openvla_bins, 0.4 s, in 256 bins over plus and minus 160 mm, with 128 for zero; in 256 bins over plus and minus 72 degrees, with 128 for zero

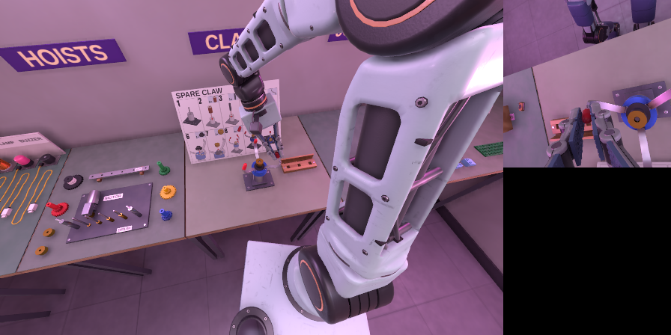R 80 -49 591, 38 62 68, -91 38 16, 12. Camera 1519, 0 -56 -83

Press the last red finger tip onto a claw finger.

131 134 135 129 127 127 0
